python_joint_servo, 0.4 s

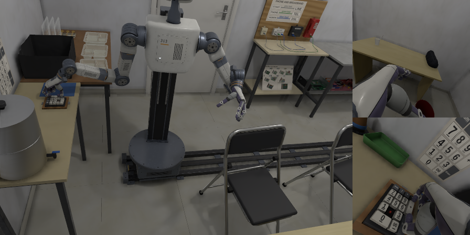R joints -18 7 75 113 11 -76 16, 116 -668 26, 1 -2 -100, 13 -99 2, 18, tips 17 24 107, 17 69 108, 6 45 63, -10 42 56, -22 41 51. L joints -3 37 13 139 36 -67 77, 494 263 275, 52 -65 -56, -81 -58 -7, 96, tips 15 12 123, 21 -106 124, 4 -106 125, -13 -107 122, -28 -104 102. Torso joints 681. Base. Camera 1414 -153 955, -77 15 -62, 8 99 13
right.servo_j([-0.323, 0.119, 1.314, 1.965, 0.198, -1.327, 0.278])
right.gripper.move(0.018)
right.move_thumb(0.017, 0.024, 0.107)
right.move_index(0.017, 0.069, 0.108)
right.move_middle(0.006, 0.045, 0.063)
right.move_ring(-0.010, 0.042, 0.056)
right.move_little(-0.022, 0.041, 0.051)
left.servo_j([-0.046, 0.638, 0.226, 2.429, 0.634, -1.173, 1.346])
left.gripper.move(0.096)
left.move_thumb(0.015, 0.012, 0.123)
left.move_index(0.021, -0.106, 0.124)
left.move_middle(0.004, -0.106, 0.125)
left.move_ring(-0.013, -0.107, 0.122)
left.move_little(-0.028, -0.104, 0.102)
torso.move(0.681)
base.move(0.000, 0.000, 0.000)

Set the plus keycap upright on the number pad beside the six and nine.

right.servo_j([-0.322, 0.118, 1.312, 1.960, 0.197, -1.324, 0.278])
right.gripper.move(0.022)
right.move_thumb(0.017, 0.021, 0.107)
right.move_index(0.017, 0.071, 0.108)
right.move_ring(-0.011, 0.041, 0.057)
right.move_little(-0.021, 0.041, 0.051)
left.servo_j([-0.044, 0.638, 0.224, 2.430, 0.633, -1.175, 1.347])
